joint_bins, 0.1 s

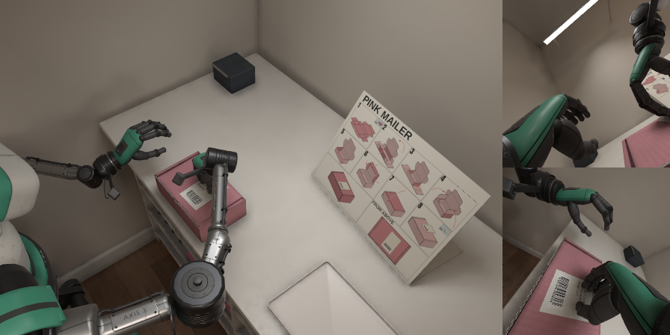R joints 97 21 -88 75 104 -56 -33, 568 59 887, 3 0 -100, 15 99 1, 27, tips 16 26 124, 21 68 125, 4 68 125, -13 69 121, -27 72 109. L joints 6 63 -26 130 116 47 -70, 536 227 939, 92 -5 -38, -38 2 -92, 43, tips 15 -18 124, 21 -75 126, 4 -76 125, -13 -76 122, -27 -78 109. Torso joints 191. Base. Camera 226 -646 1820, 38 55 -75, 80 -59 -2

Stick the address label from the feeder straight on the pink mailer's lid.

127 125 129 121 129 126 124 76 128 128 128 128 128 128 128 128 128 128 128 128 128 128 128 128 128 128 128 128 128 128 113 128 128 128 128 128 128 128 128 128 128 128 128 128 128 128 128 128 128 128
